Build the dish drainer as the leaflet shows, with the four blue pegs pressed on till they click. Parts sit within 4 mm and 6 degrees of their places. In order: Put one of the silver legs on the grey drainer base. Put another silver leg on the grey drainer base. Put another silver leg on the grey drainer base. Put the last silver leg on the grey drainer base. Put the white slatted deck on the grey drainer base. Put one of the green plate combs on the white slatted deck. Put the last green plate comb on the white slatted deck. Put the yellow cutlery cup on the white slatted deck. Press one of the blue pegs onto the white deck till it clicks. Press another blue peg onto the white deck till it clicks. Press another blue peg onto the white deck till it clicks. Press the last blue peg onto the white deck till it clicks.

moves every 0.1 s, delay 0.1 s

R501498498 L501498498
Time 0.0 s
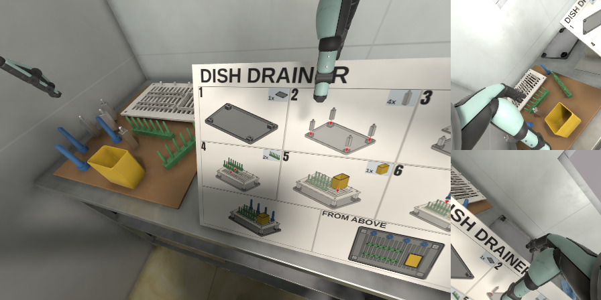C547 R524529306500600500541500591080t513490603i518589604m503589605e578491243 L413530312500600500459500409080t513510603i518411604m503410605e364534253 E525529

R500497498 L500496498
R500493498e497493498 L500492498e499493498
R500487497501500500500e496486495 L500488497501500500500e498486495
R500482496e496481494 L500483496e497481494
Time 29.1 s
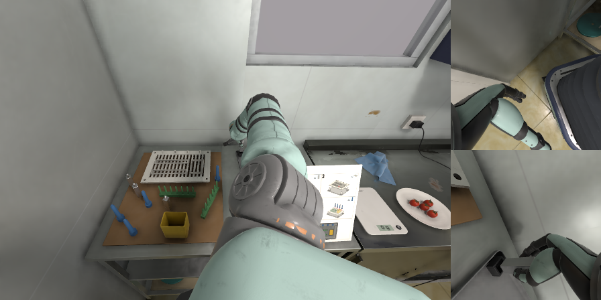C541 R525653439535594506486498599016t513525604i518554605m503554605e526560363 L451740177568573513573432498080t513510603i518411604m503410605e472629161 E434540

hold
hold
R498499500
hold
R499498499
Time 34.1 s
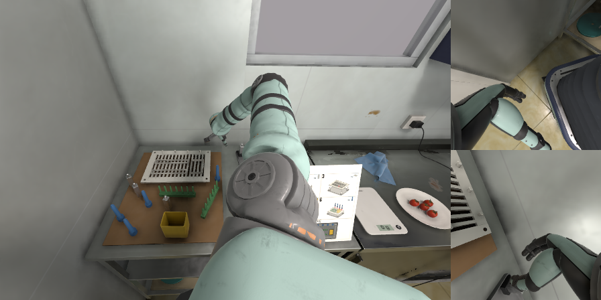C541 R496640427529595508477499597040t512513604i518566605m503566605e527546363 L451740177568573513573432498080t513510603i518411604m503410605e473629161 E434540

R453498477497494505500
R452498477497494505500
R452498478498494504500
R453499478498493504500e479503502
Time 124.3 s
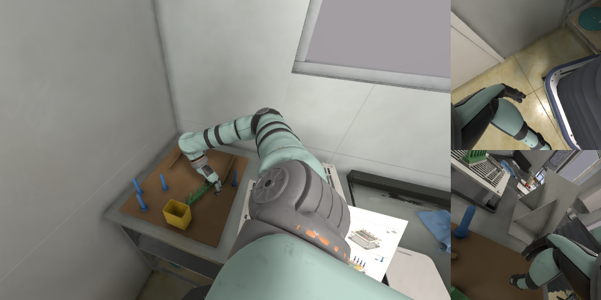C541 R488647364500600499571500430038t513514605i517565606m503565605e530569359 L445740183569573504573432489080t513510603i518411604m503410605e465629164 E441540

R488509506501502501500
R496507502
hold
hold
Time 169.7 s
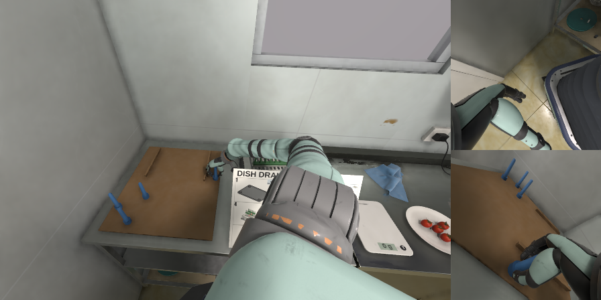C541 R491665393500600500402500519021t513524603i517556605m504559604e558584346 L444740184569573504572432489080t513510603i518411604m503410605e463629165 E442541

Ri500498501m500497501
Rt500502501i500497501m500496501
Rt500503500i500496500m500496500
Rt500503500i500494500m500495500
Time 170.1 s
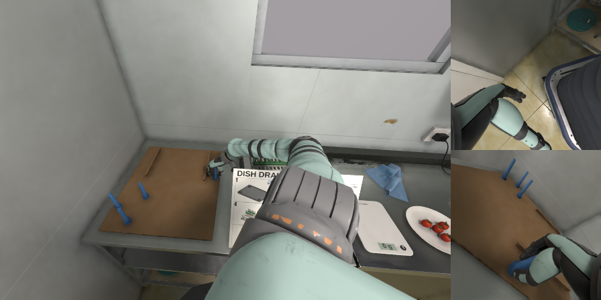C541 R491665393500600500402500519016t513525604i517554606m504555606e558584346 L444740184569573504572432489080t513510603i518411604m503410605e463629165 E442541

Rt500504500i500494500m500495500
Rt500504500i500494500m500495500
Rt500499500i500500499m500494500
Rt500504499i500496498m500499499
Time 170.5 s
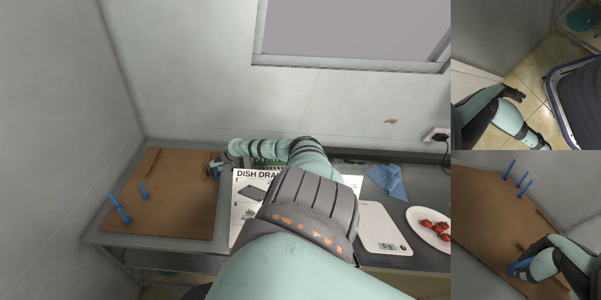C541 R491665394500600500402500519011t513526605i518550606m504550606e558584347 L444740184569573504572432489080t513510603i518411604m503410605e463629165 E442541

Rt500510497i500493497m500498498
Rt501512496
hold
Rt501510497i499493498m500497499
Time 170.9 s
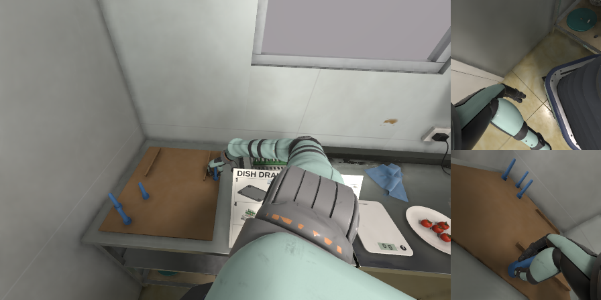C541 R491665393500600500402500519009t513528604i518549605m504550605e558584346 L444740184569573504572432489080t513510603i518411604m503410605e463629165 E442541

hold
hold
R500486499
R500472500
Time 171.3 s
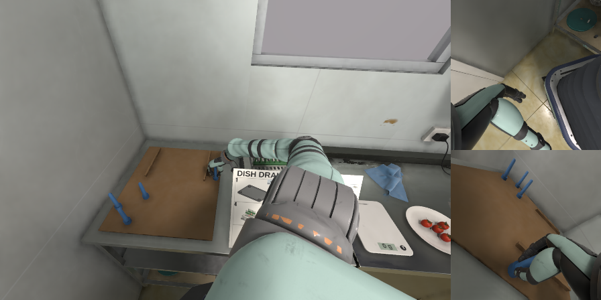C541 R491664393500600500402500519009t513527604i517549605m504550605e558584346 L444740184569573504572432489080t513510603i518411604m503410605e463629165 E442541

R503461502500502500500t501511497
R507454504500506500500t501512496i500492497m500496498
R512455509499511500500t502513496i500491497e510454505
R516462514499516500500
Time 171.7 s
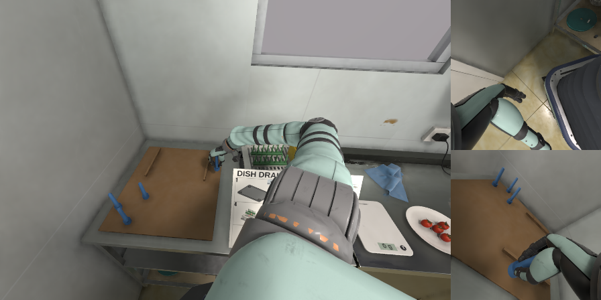C541 R494645396501600500404500528009t513528604i518548605m504550605e564565349 L444741184569573504572432489080t513510603i518411604m503410605e463629165 E442541

R521470519500518501500t502513496m500496498
R525477522500518501500
R528484525500519500500t501512496i499492497 L499499500
R530490527500519500500t501510497i499494498
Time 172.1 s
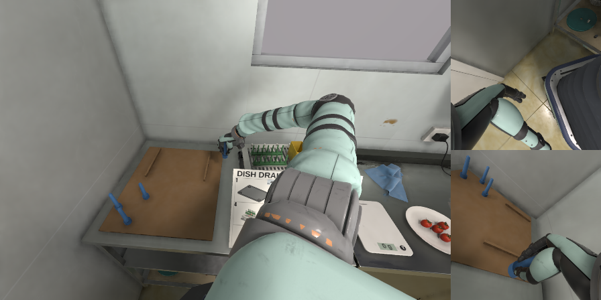C541 R505635406500600500416500554008t513528604i518548605m503550605e566552349 L444741184569573504572432489080t513510603i518411604m503410605e463629166 E442541

R530494527500518500500m500497499
R530497527500518500500t501511497i499493498
R531498527501519500500t501513496i499492497m501496499
R531499527501519499500i499491497m501495498
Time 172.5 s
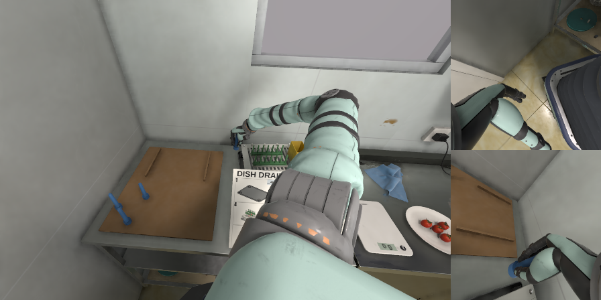C541 R519634418499600500435499576008t513528604i518548606m503550605e566551348 L444741184569573504572432489080t513510603i518411604m503410605e463629166 E442541

R530498527500519499500
R531499527500518500500
R531502527501516500500
R530505527501513499500
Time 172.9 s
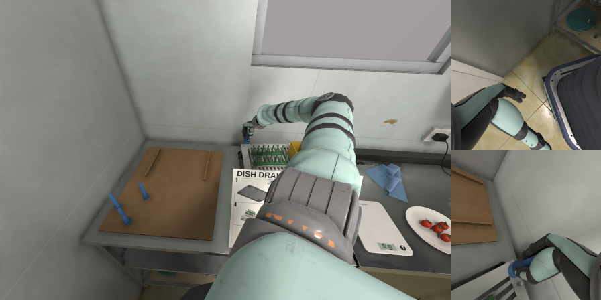C541 R532634431498600500457499590008t513528604i518548606m504550605e564556349 L444741184569573504572432489080t513510603i518411604m503410605e463629166 E442541

R521512518501508499500
R510516508
R503511502
hold
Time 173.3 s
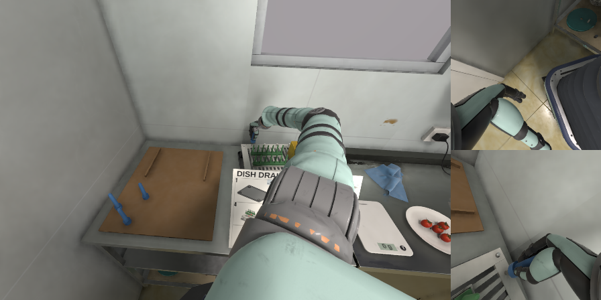C541 R538640436499600500464499593008t513528604i518548606m504550605e562565350 L444741183569573504572432489080t513510603i518411604m503410605e462629165 E442541

R499499499t501511496i499493497m500496498
Rt501509497i499494498m500497499
hold
R499501499
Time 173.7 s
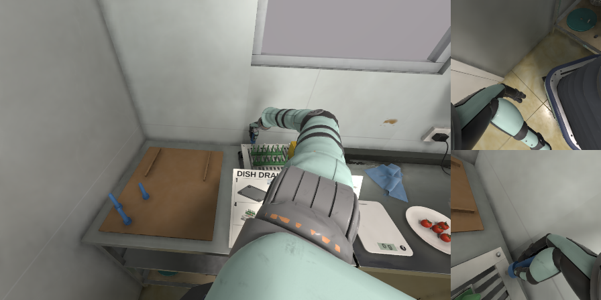C541 R538640436499600501464499593009t513528604i518548606m503550605e562565350 L444741184569573504572432489080t513510603i518411604m503410605e462629166 E442541

R499503499500500501500
R499504499
R500504499
R500504499
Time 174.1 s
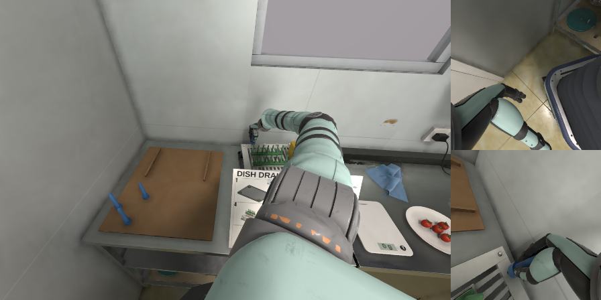C541 R538642436498600500464499593009t513528604i518548606m503550605e561567350 L444741184569573504572432489080t513510603i518411604m503410605e462629165 E442541

R499505499
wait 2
Rt501511496i499493497m500496498
Rt500509497m500497498
R500500499t501511496m501496498
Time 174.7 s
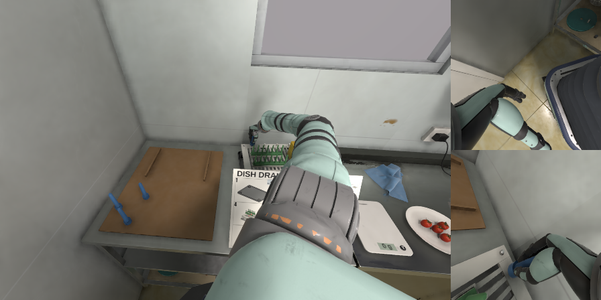C541 R538644436498600501464499593008t513528604i517548605m503550605e561570350 L444741184569573504572432489080t513510603i518411604m503410605e463629166 E442541

R500503499t500509497i500494498m501497499
R500506499t501511497i500493498
R500509499t501512496i500492497
R499509499t501513496i499491497m500496498
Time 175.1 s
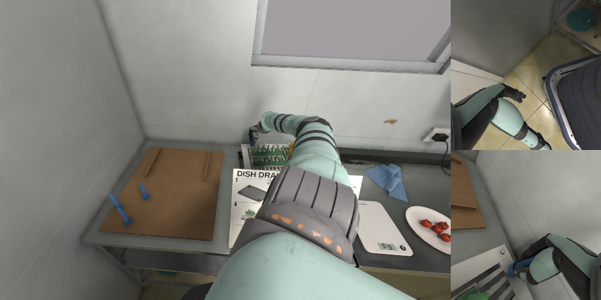C541 R538646437498600501464499593008t513528604i518548605m504550605e560572350 L444741184569573504572432489080t513510603i518411604m503410605e463629166 E442541

R499511499
R500513499t501513496
R500510499i499492497
R500510499
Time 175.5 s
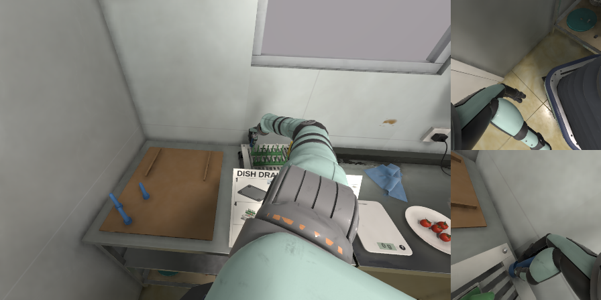C541 R538647437498600501464498593008t513528604i518547605m503550604e559574351 L444741184569572504572432489080t513510603i518411604m503410605e463629167 E442541

hold
hold
R501506500
R501502499
R500498500
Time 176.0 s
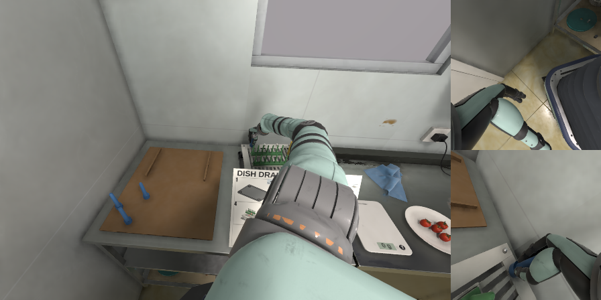C541 R538647437498600501464499593008t513528604i517547605m503550604e559573351 L444741184569572504572432489080t513510603i518411604m503410605e463629167 E442541

R500495500e502491502
R500495499e501492502
Re501497500
Rt501511497i500493497
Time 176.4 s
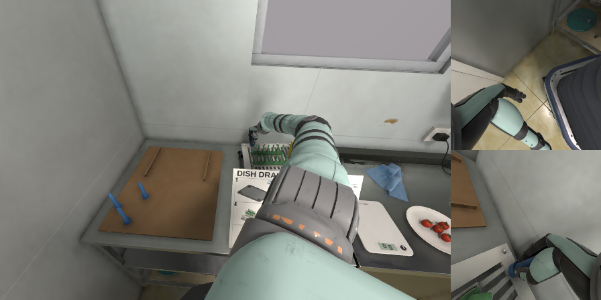C541 R538646436498600500464499593008t513528604i517548605m503550605e560570350 L444740183569573504573432489080t513510603i518411604m503410605e463629165 E442541

Rt501512497i500492497
Rt501510497i500493498m500497499
Rt500503499i499498500m500499500
R500499499t500499500i499501500m500501500
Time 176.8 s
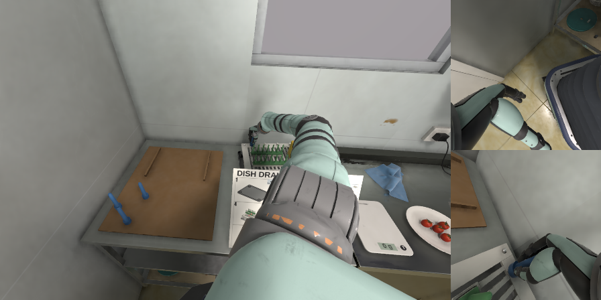C541 R538646436498600500464499593009t513528604i518548606m503551605e560570350 L444740183569573504572432489080t513510603i518411604m503410605e463629165 E442541

R499500499t500499500i499501500
R499500499t500498499i500502499m500502499
Rt500498500i500502500m500503500
Rt500494500i500508500m500506500
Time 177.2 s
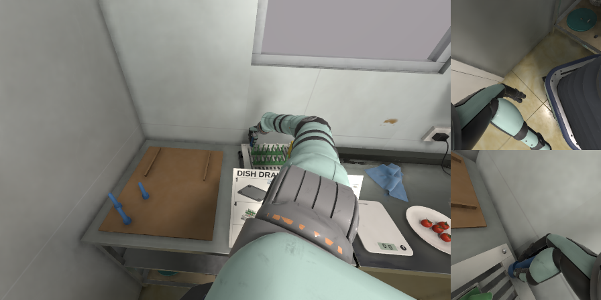C541 R538646436498600501464499593013t513525604i518550605m503552605e560571350 L444740184569573504572432489080t513510603i518411604m503410605e463629165 E442541

Rt500489500i500514499m500511500
Rt500491500i500512499m500509500
Ri500507500
hold
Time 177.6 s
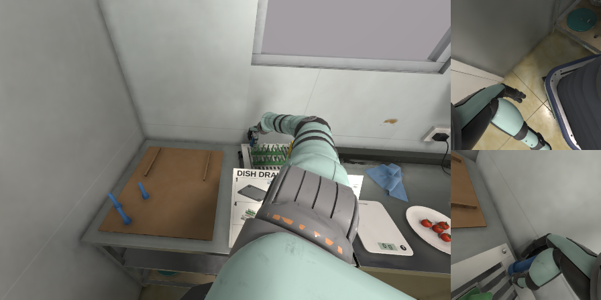C541 R538646436498600501464499593034t513516604i518563605m503562605e559571350 L444740184569573504572432489080t513510603i518411604m503410605e463629165 E442541

R500493499
R500481499
R497469498
R492458497
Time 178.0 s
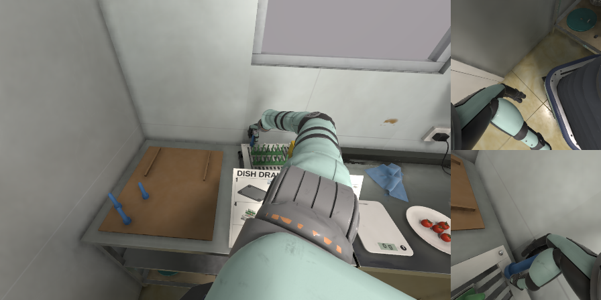C541 R538641436498600501464499593036t513515604i518564605m503563605e561567350 L444740183569573504572432489080t513510603i518411604m503410605e463629165 E442541

R480459495500501500500
R464469493499502500500
R453482492499503500500
R448492491499504500500
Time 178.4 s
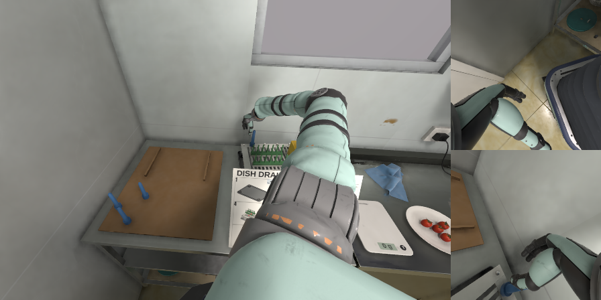C541 R524626434499600500466499594036t513515604i518564605m503563605e559550352 L444740184569573504572432489080t513510603i518411604m503410605e463629165 E442541

R447497490500505500500
R447499490500506500500
R447498490500506500500
R448497489500506500500
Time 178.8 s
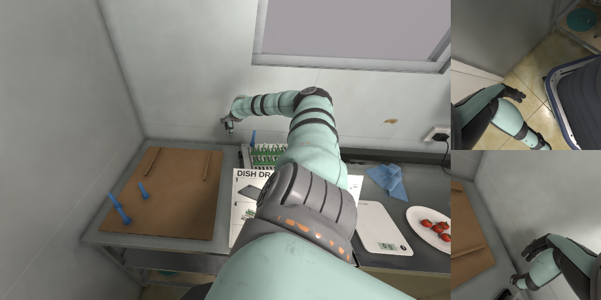C541 R504626430499600500473500596036t513515604i518564605m503563605e555552354 L444740183569573504572432489080t513510603i518411604m503410605e463629165 E442541

R448497486500506500500
R448498484500507500500
R450499481501507500500
R451499478501506500500
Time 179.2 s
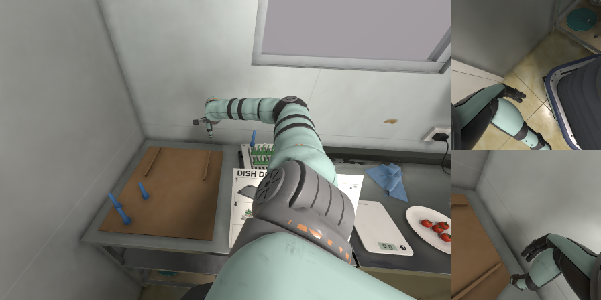C541 R478626424499600500485500599036t513515604i518564605m503563605e541562359 L444740184569573504572432489080t513510603i518411604m503410605e464629165 E442541

R453498475500506500500
R454498472500506500500
R456498470500506500500
R458498468500506500500
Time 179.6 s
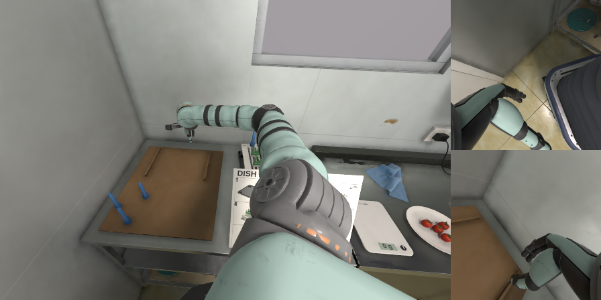C541 R458626412500600500494500600036t513515604i518564605m503563605e527569359 L444740184569573504572432489080t513510603i518411604m503410605e464629165 E442541

R459498464500506500500
R461498462500507500500
R464498461500507500500
R465498459500506500500e466506493
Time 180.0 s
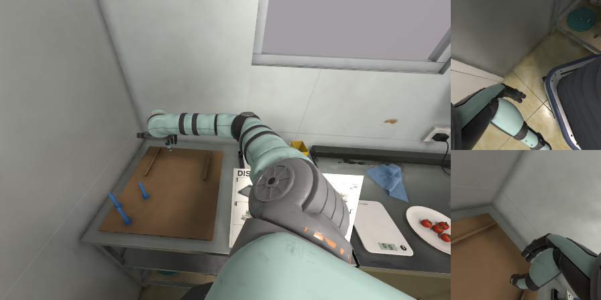C541 R442626399499600500503500600036t513515604i518564605m503563605e516573358 L445740184569572504572432489080t513510603i518411604m503410605e464629165 E442541

R466498458500506500500
R467498459500506499500
R467502459500506499500
R467508460500505500500
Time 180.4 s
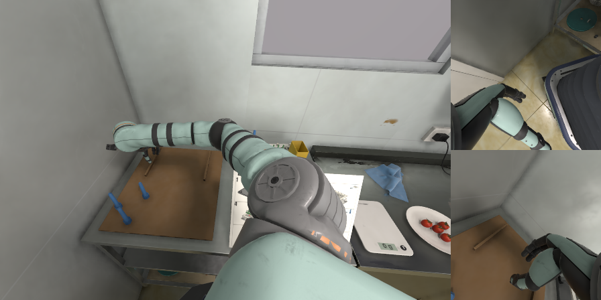C541 R425626379500600500514500599036t513515604i518564605m503563605e496577352 L445740184569572504572432489080t513510603i518411604m503410605e464629165 E442541

R472517465500504500500
R480528474500503500500
R488531484
R496527493
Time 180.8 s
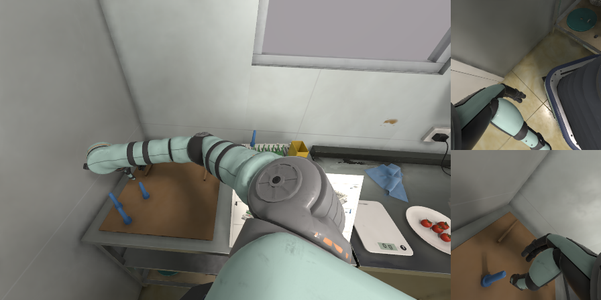C541 R415638367501600500518500598036t513515604i518564605m503563605e485583344 L445740184569572504572432489080t513510603i518411604m503410605e464629165 E442541

R500517498
R501506500
hold
hold
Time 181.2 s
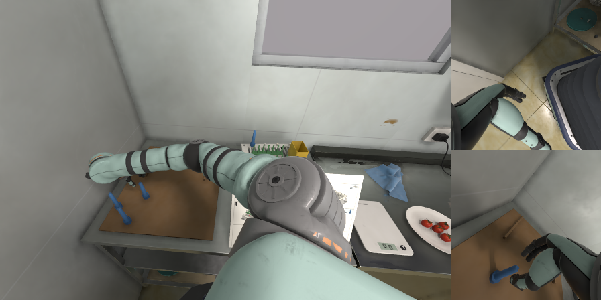C541 R415642367500600500518500598036t513515604i518564605m503563605e484585342 L445740184569572504572432489080t513510603i518411604m503410605e464629165 E442541

hold
R501508499
R501519499
R501525500
R501527500t500503500i500497500m500498500
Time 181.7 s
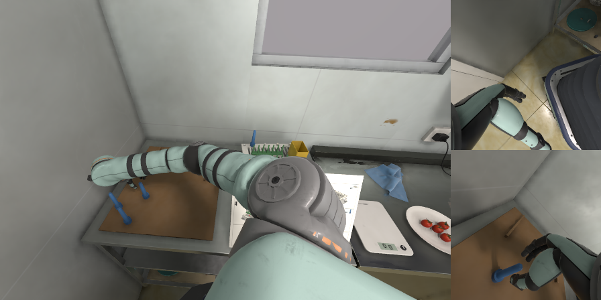C541 R415647367501600500518500598036t513515604i518564605m503563605e484587341 L445740184569572504572432489080t513510603i518411604m503410605e464629165 E442541

R501527499i500498500m501500500
R501525500t500507499i500496499m500498500
R501521500t499500500i500499500m500500501
R501515499500500501500t500504500i500497500m500498500
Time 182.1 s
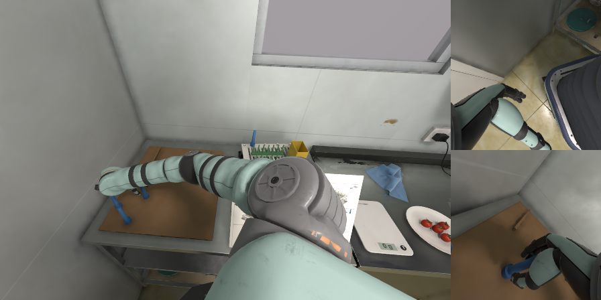C541 R415661367501600500518500598029t513519604i518561605m504562605e480592334 L445740184569572504572432489080t513510603i518411604m503410605e464629165 E442541

R501507499t500499500i500499500
R501501500t500503500i500498500
Rt500499500i500501500m500499500
Rt500501500i500498500m500498500
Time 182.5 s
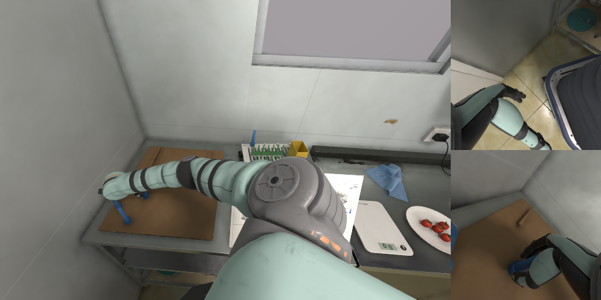C541 R415664367500600500518500598026t513521604i518559605m504560605e480592333 L445740184569572504572432489080t513510603i518411604m503410605e464629165 E442541

Rt500503500i500496500m500496500
Rm500495500
Rt500503500i500496500m500496500
Rt500503500i500496500m500496500
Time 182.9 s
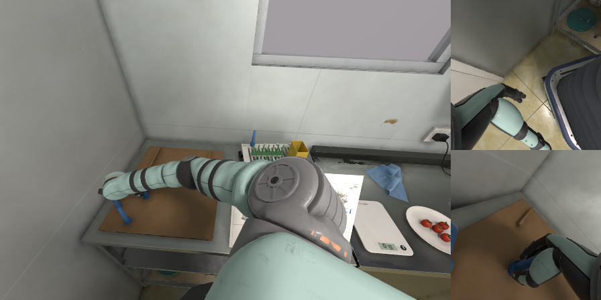C541 R415664367500600500518500598019t513523604i518555605m504556605e480592333 L445740184569572504572432489080t513510603i518411604m503410605e464629165 E442541

Rt500503500i500496500m500495500
Rt500503500i500496500
Rt500503500i500496500m500495500
Rt500503500i500496500m500495500
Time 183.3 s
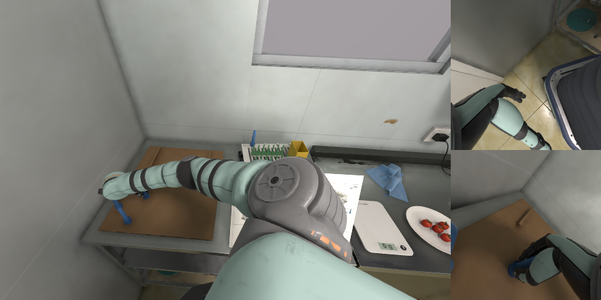C541 R415664367500600500518500598013t513526604i518551605m504551605e480592333 L445740184569572504572432489080t513510603i518411604m503410605e464629165 E442541

Rt500499500i500495500m500501500
Rt500502499i500499499m500499499
Rt500508498i500497499m500497499
Rt501511497i500496498m500496499
